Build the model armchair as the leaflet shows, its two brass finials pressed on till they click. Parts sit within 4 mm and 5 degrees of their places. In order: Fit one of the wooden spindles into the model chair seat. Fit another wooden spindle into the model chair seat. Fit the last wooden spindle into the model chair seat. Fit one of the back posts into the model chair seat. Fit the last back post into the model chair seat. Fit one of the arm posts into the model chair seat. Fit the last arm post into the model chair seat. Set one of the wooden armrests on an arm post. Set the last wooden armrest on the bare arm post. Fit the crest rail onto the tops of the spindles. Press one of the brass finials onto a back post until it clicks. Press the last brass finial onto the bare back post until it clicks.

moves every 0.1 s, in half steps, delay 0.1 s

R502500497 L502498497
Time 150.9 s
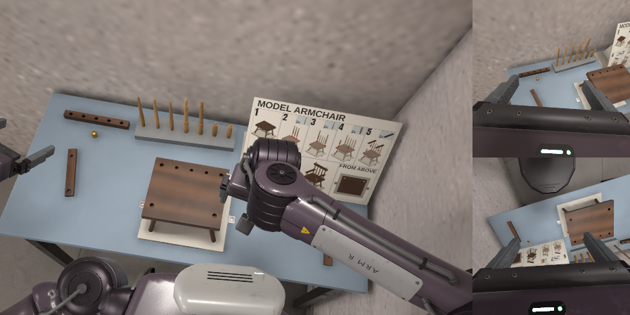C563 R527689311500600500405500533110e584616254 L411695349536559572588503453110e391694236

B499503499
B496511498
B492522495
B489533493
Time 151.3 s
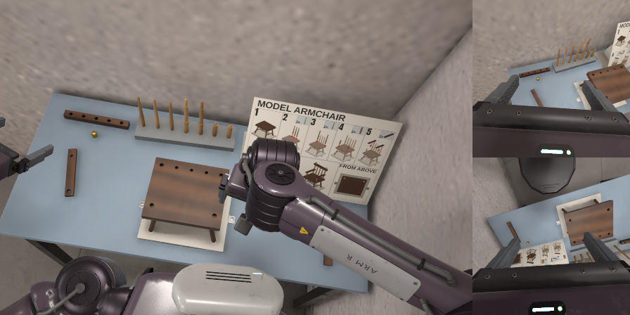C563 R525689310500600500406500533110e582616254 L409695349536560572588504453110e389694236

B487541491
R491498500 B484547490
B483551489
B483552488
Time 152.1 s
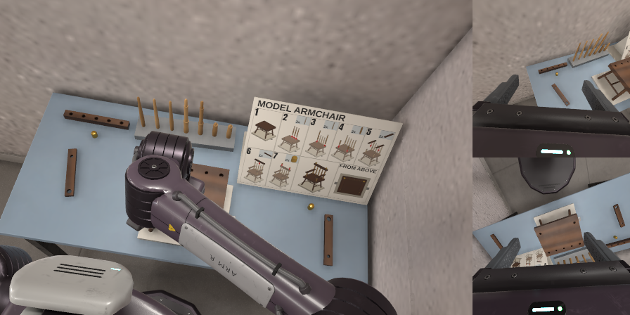C563 R485689311500600500408500539110e542616250 L372695357541559569585503447110e348694245

B492523495
B496512498
hold
hold
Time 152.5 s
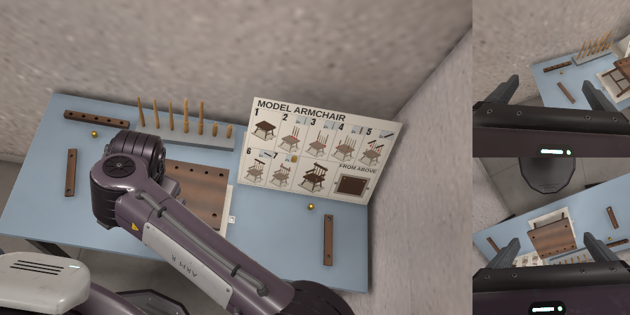C563 R477689311500600500408500540110e531616249 L365695358542559569584503446110e337694247

hold
hold
hold
hold
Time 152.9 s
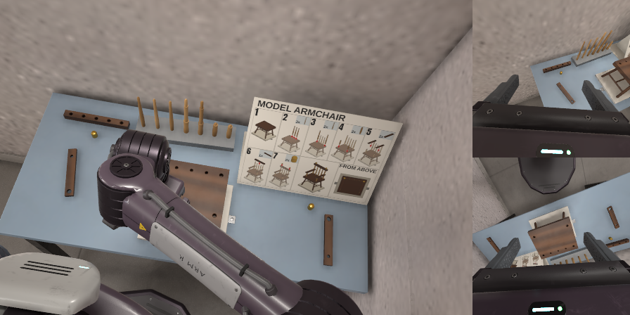C563 R478689311500600500408500540110e531616250 L366695358542559569584503446110e337694247

hold
hold
hold
hold
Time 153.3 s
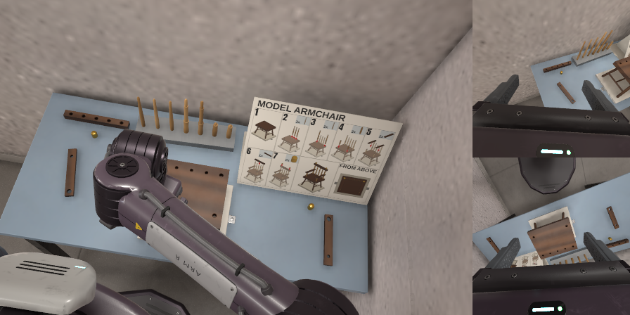C563 R478689311500600500408500540110e531616250 L365695358542559569584503446110e337694247

R501506494497508501460 L515516511500498500460
R505514491494516503460 L531534527500496500460
R509522492490524506460 L548548541501496498460
R510526490489530507500 L560558548501494498500
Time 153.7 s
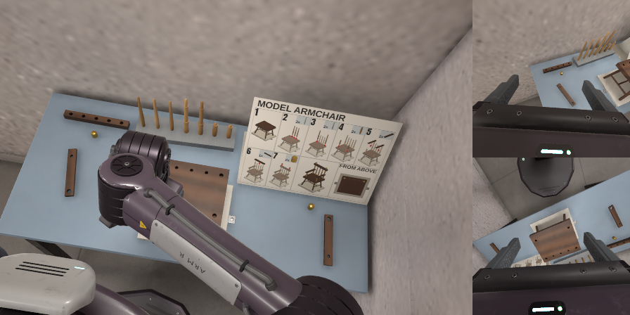C563 R478691310498600497412500547110e532617251 L370700363540559569585503448110e337695249

R510530487488534509500 L565564548501492498500
R508532486488534509460 L568566546503492499460e489508540
R507532488490534510460 L569566544502494501460e486502549
R507532488491534511470 L570566542500494500460e484494557
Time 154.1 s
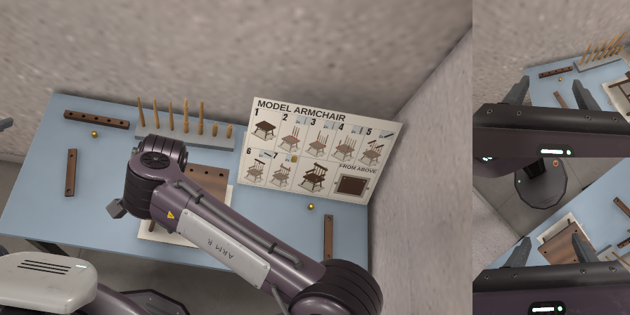C563 R480697308491599490425500566070e541622257 L382713373538559571588502452074e334697256

R509534489491532511500 L571566540501492498500
R508536491491532511500 L573566541501492498500
R505538491493534512500 L573566537501492498500
R505538491492534514500 L574566535503492499500
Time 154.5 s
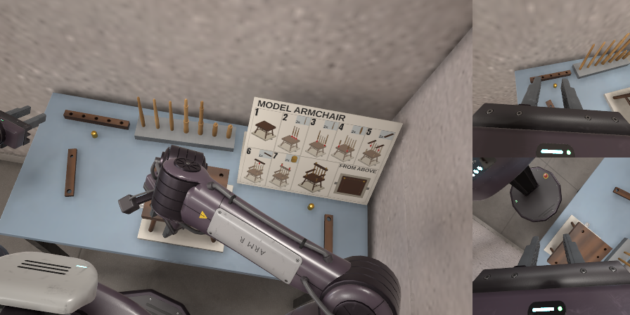C563 R481706307478597486447500585040e552631260 L400730384534559573590502457034e331694270

R507538492494532515500 L575564534502492501500
R507540492495532513500 L577566535500492500500
R506542494495534513500 L578566533501494498500
R505544496497534514500 L577566530501494498500
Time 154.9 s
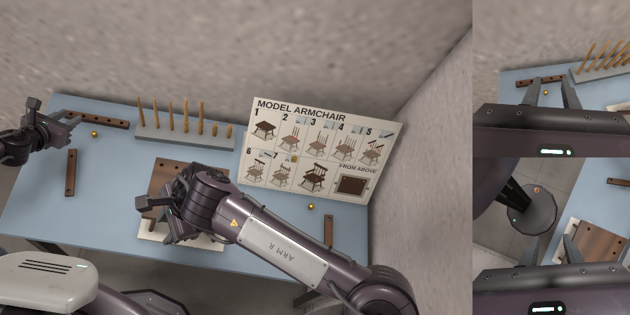C563 R482714306467594488467500594040e563642260 L414743391530558575592502462034e332689293

R505544496498532515500 L576566527501492498500
R507546495498534515500 L578564528503492499500
R508546498499534513500 L579564527503494499500e581498617
R507548499501532514500 L580566525500494500500e591506607
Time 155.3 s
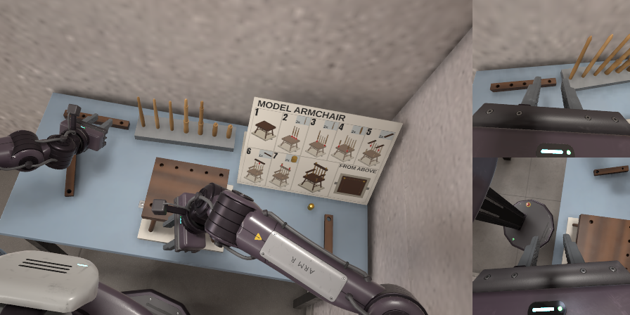C563 R483724305454589496492500600040e572653256 L431758398527557578594501467034e343688320

R507550499503532515500 L575562526501492498500
R510550499503534515500e527548460 L571560522501492498500
R510552499504534514500e522544462 L556546515
R509554500504534514500 L539532508500498500500
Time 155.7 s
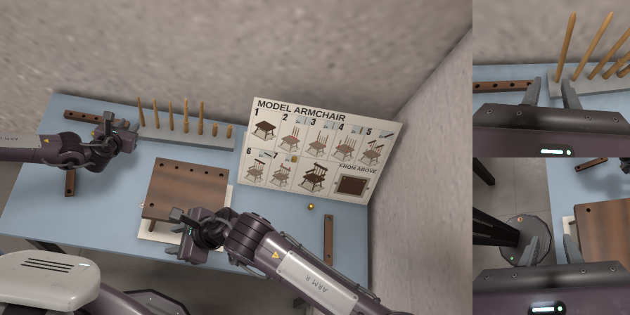C563 R485735306445583510518500598040e579664248 L447773404523557579596500472034e363691339

R510554503506534515500 L519516504500498500500
R511554504506534513500
R511558504506532513500 L499498497
R513560505508532514500
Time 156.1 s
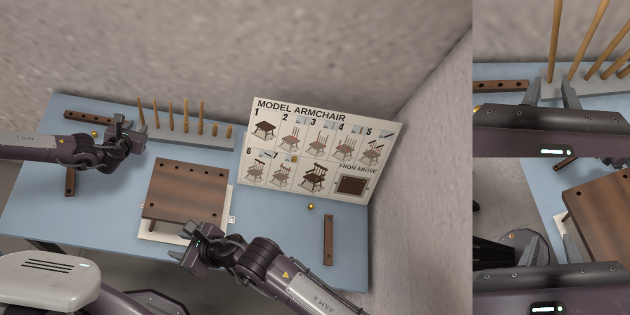C563 R488748307442576527543500590040e583676239 L453777406522557580596500473034e369694343

R515560506509534512500
R515560506509534512500
R517562507510534510500e498550467
R518564508511534509500e497552473
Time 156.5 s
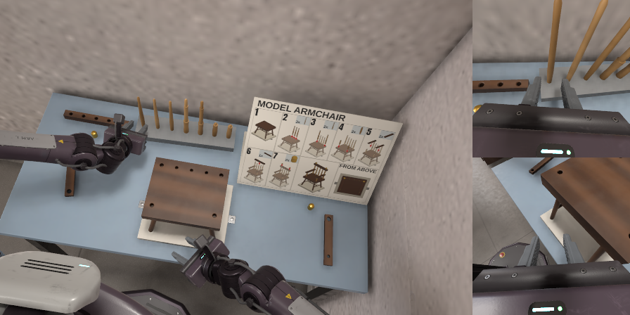C563 R491763309445567549566500575040e583686231 L453777406522557579596500473034e369694343

R519564506511532509500e493552484
R519560506511530509500e495546493
R516548504509524508500
R511532504509518505500
